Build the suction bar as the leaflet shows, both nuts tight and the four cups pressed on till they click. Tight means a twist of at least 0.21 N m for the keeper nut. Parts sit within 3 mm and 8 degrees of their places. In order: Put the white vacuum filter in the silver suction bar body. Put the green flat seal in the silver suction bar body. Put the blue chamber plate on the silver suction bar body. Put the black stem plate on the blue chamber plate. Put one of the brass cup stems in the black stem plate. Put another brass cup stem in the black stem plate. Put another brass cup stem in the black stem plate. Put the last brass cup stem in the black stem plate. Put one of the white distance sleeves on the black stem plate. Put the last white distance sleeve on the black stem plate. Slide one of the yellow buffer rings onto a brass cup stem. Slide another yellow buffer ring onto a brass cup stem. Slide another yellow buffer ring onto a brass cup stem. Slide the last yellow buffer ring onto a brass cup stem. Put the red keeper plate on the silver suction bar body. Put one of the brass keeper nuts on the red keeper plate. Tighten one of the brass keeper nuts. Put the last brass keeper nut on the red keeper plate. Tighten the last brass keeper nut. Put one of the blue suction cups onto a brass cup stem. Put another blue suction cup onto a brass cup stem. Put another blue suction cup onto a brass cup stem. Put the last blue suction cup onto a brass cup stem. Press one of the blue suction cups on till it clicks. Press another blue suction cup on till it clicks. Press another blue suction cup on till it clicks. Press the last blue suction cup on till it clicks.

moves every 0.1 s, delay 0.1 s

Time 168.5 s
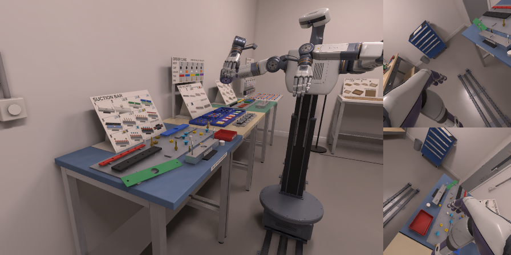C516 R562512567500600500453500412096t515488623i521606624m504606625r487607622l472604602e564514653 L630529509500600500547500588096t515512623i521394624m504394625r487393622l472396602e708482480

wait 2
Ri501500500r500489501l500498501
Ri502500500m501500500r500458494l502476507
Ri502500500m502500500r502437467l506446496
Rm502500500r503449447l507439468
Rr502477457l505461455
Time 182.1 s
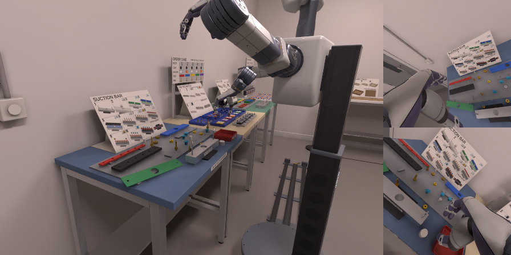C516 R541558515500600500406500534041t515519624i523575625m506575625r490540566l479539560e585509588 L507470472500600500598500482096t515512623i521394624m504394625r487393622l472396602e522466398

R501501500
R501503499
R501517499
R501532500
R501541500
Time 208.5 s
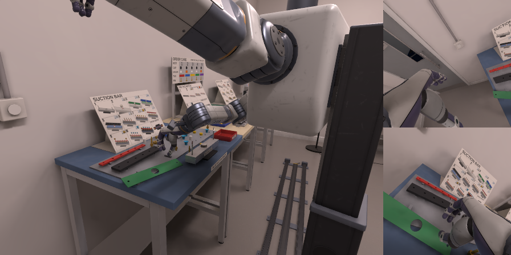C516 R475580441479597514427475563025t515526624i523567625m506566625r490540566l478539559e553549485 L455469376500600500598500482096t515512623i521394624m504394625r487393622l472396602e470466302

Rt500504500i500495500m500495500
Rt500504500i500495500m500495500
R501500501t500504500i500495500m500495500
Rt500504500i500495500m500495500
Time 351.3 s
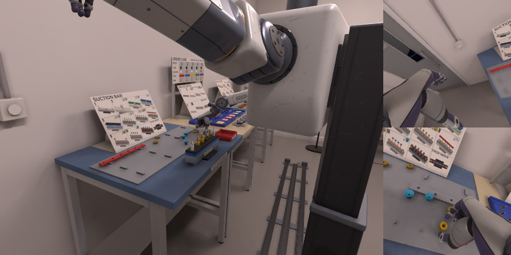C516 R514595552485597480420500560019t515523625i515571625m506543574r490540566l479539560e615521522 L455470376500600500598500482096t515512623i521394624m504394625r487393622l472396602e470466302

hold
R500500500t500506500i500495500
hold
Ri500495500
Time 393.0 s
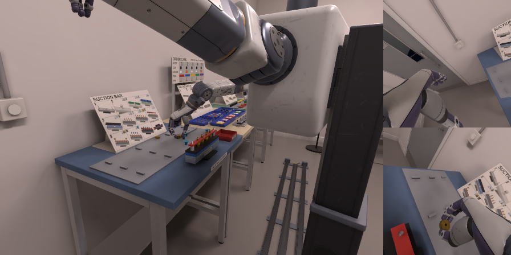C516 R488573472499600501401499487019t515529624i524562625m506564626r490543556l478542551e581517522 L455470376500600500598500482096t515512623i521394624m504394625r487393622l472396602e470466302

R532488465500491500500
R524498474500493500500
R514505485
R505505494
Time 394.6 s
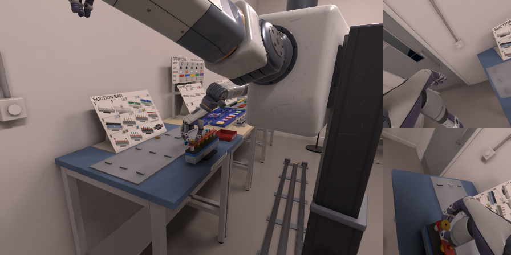C516 R502573457498600503403499474019t515529624i524562625m506564625r490543556l478542551e584520522 L455470376500600500598500482096t515512623i521394624m504394625r487393622l472396602e470466302

R500500500500518500500
R500501500500536500500
R500501500500546500500
R499500500500544500500t501510498i499495499m499493498e470526479
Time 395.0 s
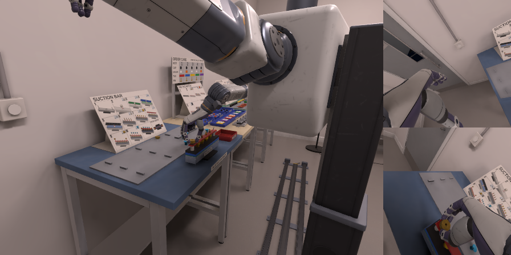C516 R502574457499600503400499504019t514529624i524562625m507565625r490543556l478542551e582525520 L455470376500600500598500482096t515512623i521394624m504394625r487393622l472396602e470466302

R500500500501530500500t500503499i500498499m500498499
R500500500501513500500t500499500i500501500m500501500
Rt501497500i500504500m500503500
Rt501495500i500506500m500505500
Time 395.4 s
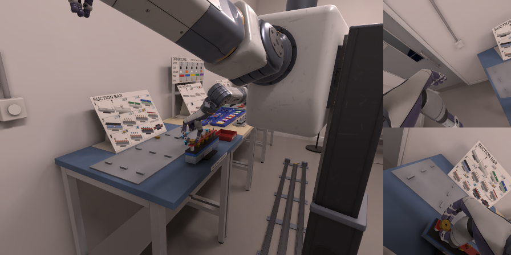C516 R501573457500600503407499538022t513528624i524563625m507566625r490543556l478542551e574532514 L455470376500600500598500482096t515512623i521394624m504394625r487393622l472396602e470466302

Rt501488500i500514500m500512500r500498504l500498504
Rt501491500i500511500m500509500r500499503l500499503
Rm500505500r500498507l501498506
Rr500499504l501500503
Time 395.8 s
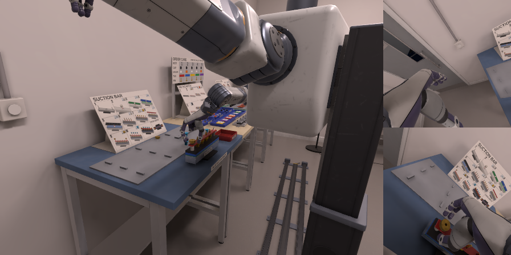C516 R501573457500600503407499538044t515518624i524576625m506577625r490542559l478541554e574532514 L455470376500600500598500482096t515512623i521394624m504394625r487393622l472396602e470466302

Rr500500504l500500503
Rr500500502l500500502
Rr500500502
Rr500500502
Rr500500502l500500501
Rr500499501
Rr500499501
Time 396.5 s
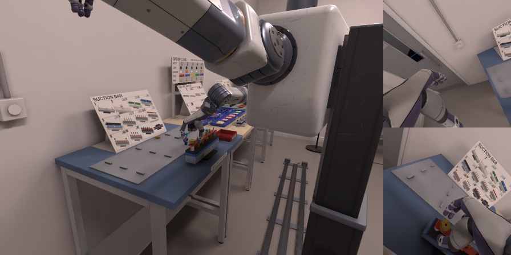C516 R501573457500600503407499538045t515517624i524577625m506577625r490541566l478540559e574532514 L455470376500600500598500482096t515512623i521394624m504394625r487393622l472396602e470466302

R496501501499500500500t500498500i500503500m500503500l501499501
R488502502497500500500
R481503502496500500500t500498500
R478502500
R479500502
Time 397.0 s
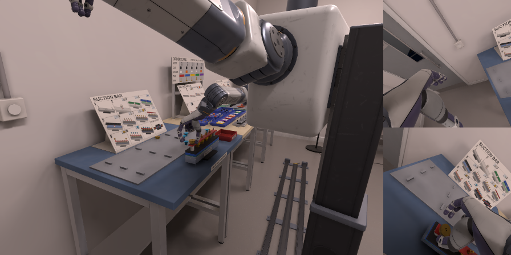C516 R498574457500600500407500538050t515514624i524579625m506579625r490540566l479539560e573532513 L455469376500600500598500482096t515512623i521394624m504394625r487393622l472396602e470466302

R481499508
R487500515t499508500
R495500520t497510500e508492507
R505500520t493509500
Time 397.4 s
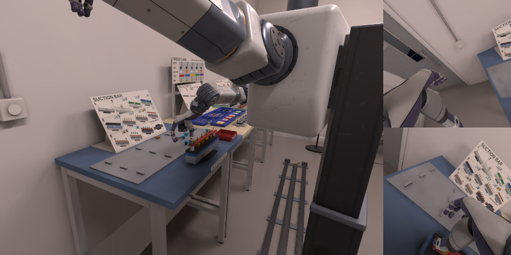C516 R491574458500600499407501538055t521509625i524579625m506580625r490540566l479539560e569532512 L455470375500600500598500482096t515512623i521394624m504394625r487393622l472396602e470466302

R515501516t490505499
R520502506t490499500
R520502495t493493500
R513501486t496490501
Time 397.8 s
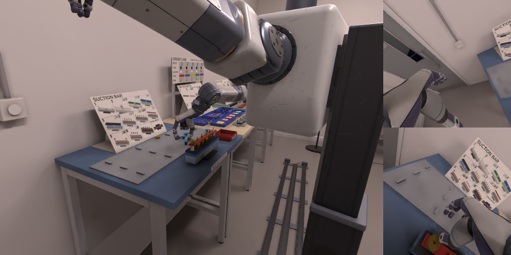C516 R494574464500600499408500538039t514525623i524579625m506580625r490540566l479539560e575530515 L455470376500600500598500482096t515512623i521394624m504394625r487393622l472396602e470466302

R504500481t500488501
R495500481t504489501
R487500485500500500500t509493501
R483500494t513500501
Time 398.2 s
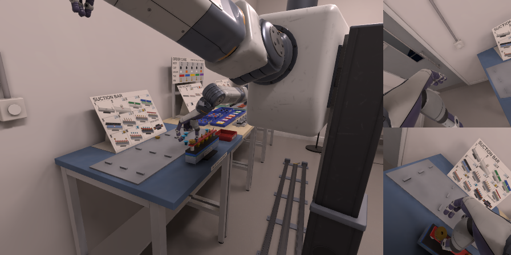C516 R496574459500600500407500538054t503510623i524579625m506580625r490540566l479539560e574532513 L455469376500600500598500482096t515512623i521394624m504394625r487393622l472396602e470466302

R482500505t513507501e491495499
R487500514t508512501
R495500520t503514500
R505500519t497514500
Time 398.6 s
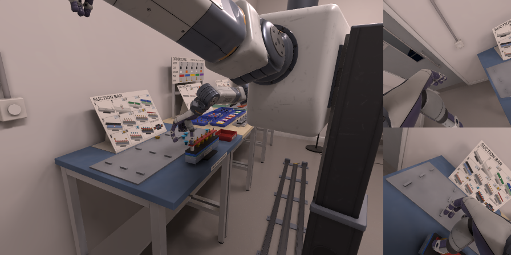C516 R491574458500600499407500538059t522505624i524579625m506580625r490540566l479539560e569531512 L455469375500600500598500482096t515512623i521394624m504394625r487393622l472396602e470466302

R515500515t494509500
R520501505t492502500
R520502495t490494501
R514502486t489487501
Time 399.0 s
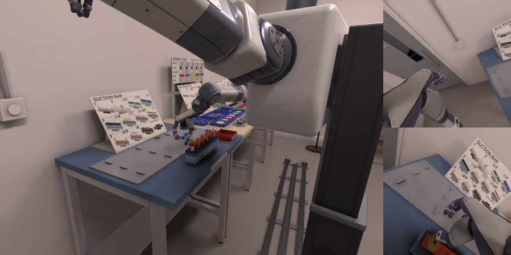C516 R493574464499600500408500539036t523529623i524579625m506580625r490540566l479539560e575530515 L455470376500600500598500482096t515512623i521394624m504394625r487393622l472396602e470466302

R506503481t492480502
R498503479t497476503
R491503482t503473503
R488502489t510470504e485500494
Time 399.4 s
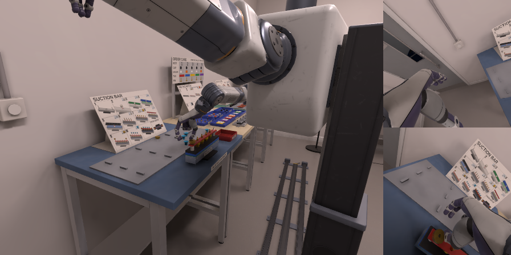C516 R495574460499600500408499539033t502531620i524579625m506580625r490540566l479539560e573532513 L455470376500600500598500482096t515512623i521394624m504394625r487393622l472396602e470466302

R488502497t518471503e491497498
R493502504t522475503
R500503508t526480502
R509503508t527486501
